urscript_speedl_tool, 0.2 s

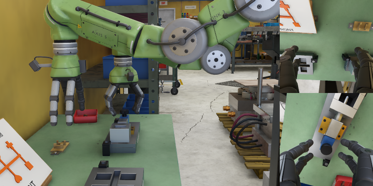R -57 260 1091, 0 100 -1, -94 0 -35, 63, tips 19 -38 147, 18 41 146, -18 38 146, -18 -42 146. L -184 201 821, 0 100 0, 3 0 100, 126, tips 18 74 147, 18 -74 147, -18 -74 147, -18 74 147. Base. Camera 353, 0 18 98, 100 2 0

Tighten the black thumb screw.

speedl(in_tool([0.000, 0.001, -0.085, 0.00, 0.00, -0.20]), a=5) # right
rq_move(133) # right
set_thumb([0.000, 0.000, 0.000]) # right
set_index([0.000, 0.000, 0.000]) # right
set_middle([0.000, 0.000, 0.000]) # right
set_ring([0.000, 0.005, -0.001]) # right
speedl(in_tool([0.002, 0.000, 0.001, 0.00, 0.00, 0.00]), a=5) # left
rq_move(0) # left
set_thumb([0.000, 0.000, 0.000]) # left
set_index([0.000, 0.000, 0.000]) # left
set_middle([0.000, 0.000, 0.000]) # left
set_ring([0.000, 0.000, 0.000]) # left
set_base([0.000, 0.000, 0.00])
